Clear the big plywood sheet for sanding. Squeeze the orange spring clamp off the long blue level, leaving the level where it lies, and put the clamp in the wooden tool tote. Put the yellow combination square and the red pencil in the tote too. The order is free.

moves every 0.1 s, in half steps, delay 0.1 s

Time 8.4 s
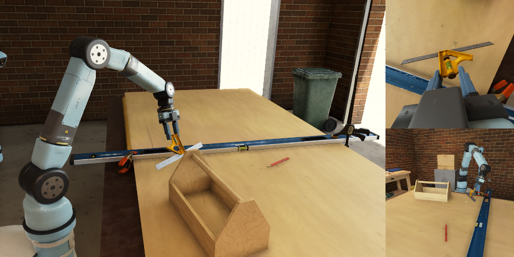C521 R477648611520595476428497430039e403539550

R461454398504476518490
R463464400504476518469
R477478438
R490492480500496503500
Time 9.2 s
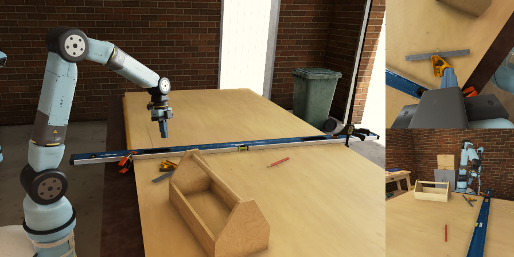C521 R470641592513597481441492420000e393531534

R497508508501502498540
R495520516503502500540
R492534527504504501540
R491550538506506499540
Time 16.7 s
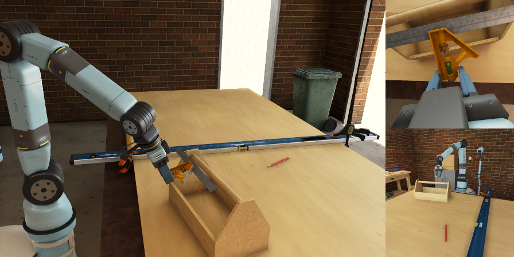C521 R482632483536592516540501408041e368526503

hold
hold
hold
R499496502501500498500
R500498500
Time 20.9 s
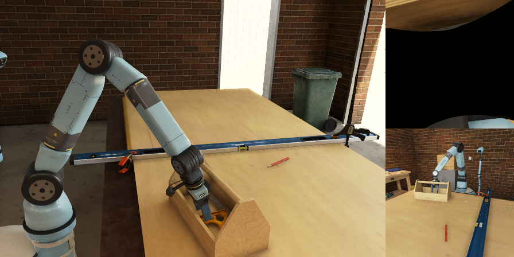C521 R511669494530595513541500409058e419538520

R470420487508500486500
R471436486506500489500
R476454489503500492500
R485474494
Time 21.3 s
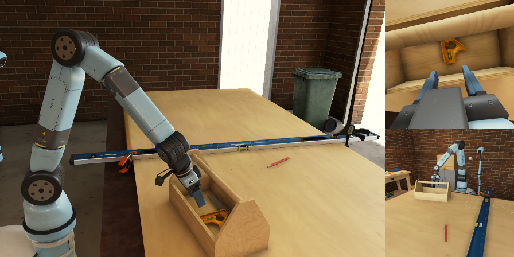C521 R505656492538591517541500409058e403532514

R492488497501500498500
hold
hold
hold
R492486497
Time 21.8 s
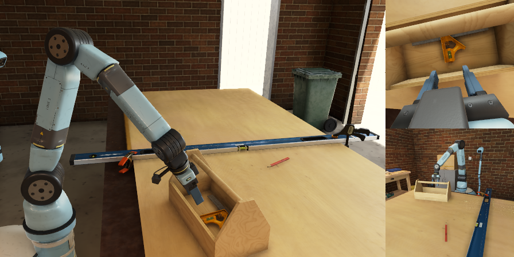C521 R504655491539591517541500409058e402531514

R484470495
R476450499
R474438508500500500485
R480428527501500498500
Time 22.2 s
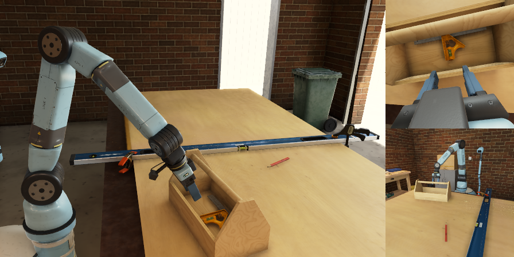C521 R501648491539591517541500409058e391529512

R491426553502500497500
R506432579501500496500
R523442597501500496500
R538454606504500495500
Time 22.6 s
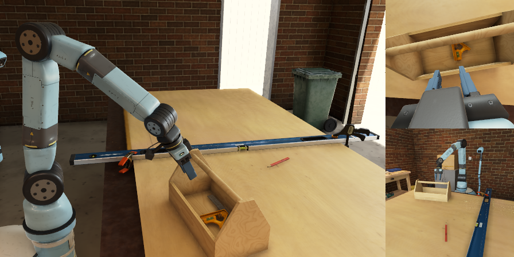C521 R501632507541589518541500409043e380527510

R549464609504500495500
R556476609502500494500
R561486608502500494500
R567496605504500495500e555512553
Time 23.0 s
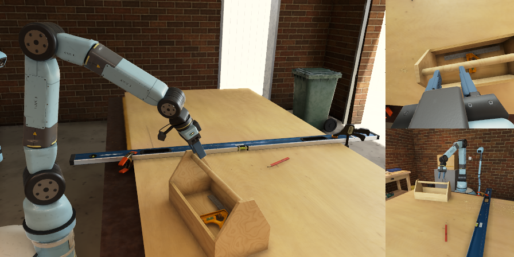C521 R511627528544588519540500408043e386528516

R571504603504500495500
R574512598
R578516593502500494500
R581524593
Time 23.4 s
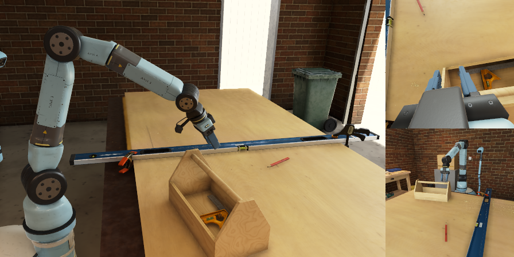C521 R527629549546586520540500408043e401533529

R581528588502500494500
R584534585
R585536581504502495500
R586540579
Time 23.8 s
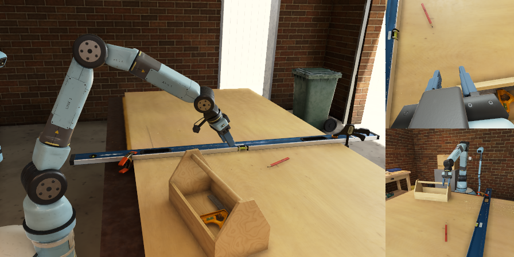C521 R547637571549585521540500408043e417542543

R585540576501500496500
R585544576501500496500e576568559
R587546575502500494500e574574558
R589548571
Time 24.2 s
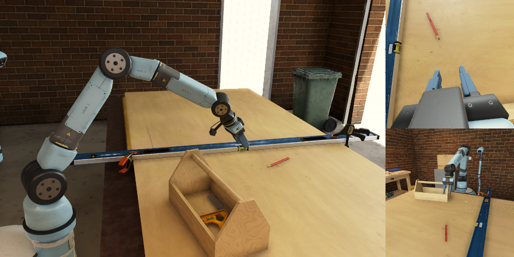C521 R563645585551584522540500408043e434557555

R589548569502500497500
R588552566502500497500
R588552566502500494500
R583554562
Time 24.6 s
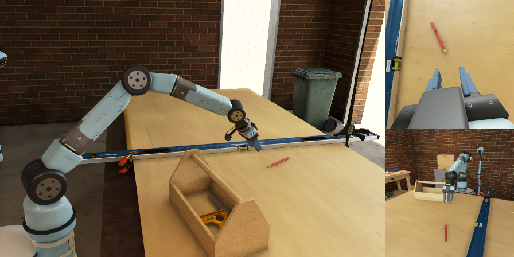C521 R582657601552582522540500408043e450577565

R577554555
R566556542
R556556532502500497500
R540550520
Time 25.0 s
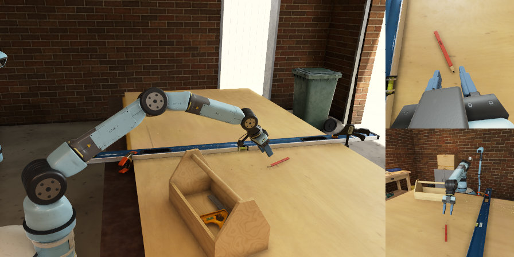C521 R597669612553582523540500408043e463600569

R527542510
R516528505
R510518503
R503506502
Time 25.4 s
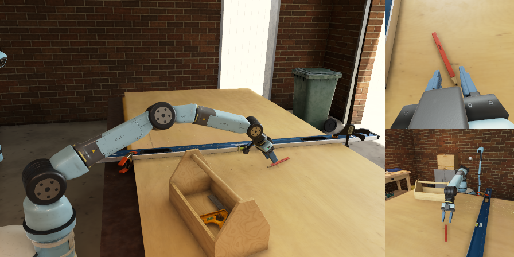C521 R603678615554581523540500408043e467609569

hold
R498496499
hold
hold
hold
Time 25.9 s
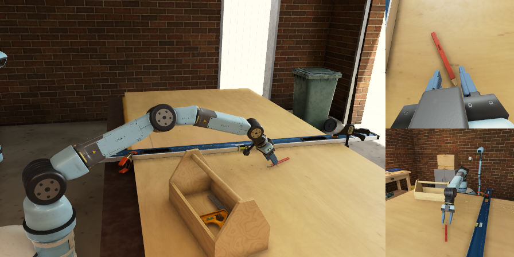C521 R603679615554581523540500408043e467609569

R500498500
R502502501
R503506502
R503508502
R506510502
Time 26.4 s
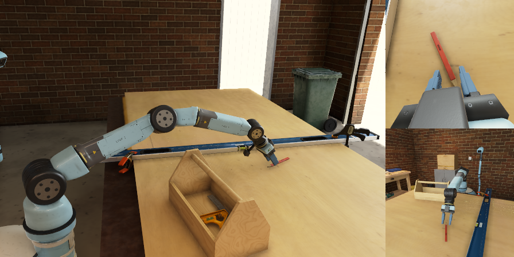C521 R604681615554581523540500408043e468612569

R506510502
R504508501
R502504501
hold
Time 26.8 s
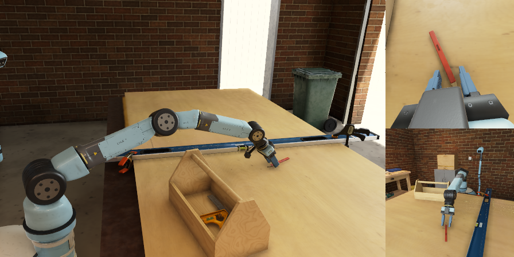C521 R605684616554581523540500408043e469615569

hold
R498496499500500500466
hold
hold
hold
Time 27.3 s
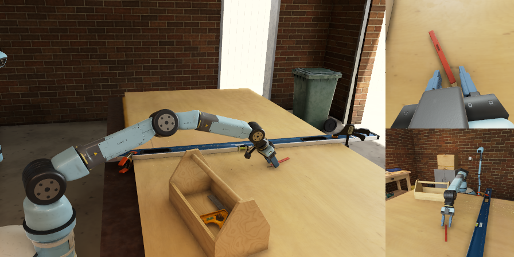C521 R605684616554581523540500408036e470615569

hold
hold
hold
hold
